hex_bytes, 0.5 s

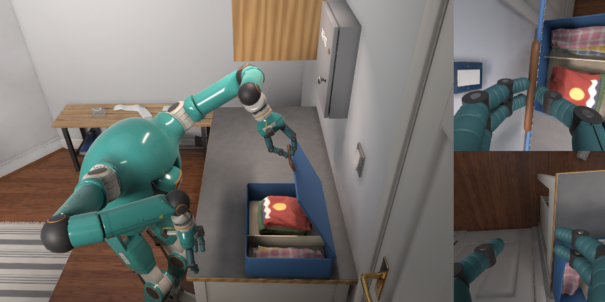R -134 983 790, 15 99 -1, 6 0 100, 60, tips 0 -39 145, 12 38 146, -12 38 146. L 167 789 1056, 53 82 -21, -84 55 0, 5, tips 0 13 146, 12 -8 145, -12 -9 146. Base. Camera 1187, -3 59 80, 100 4 0

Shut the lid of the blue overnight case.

80080080080080080085D8008008008008008008008008007EA9697EE82780B808FFF800800800800800800800800800800800800
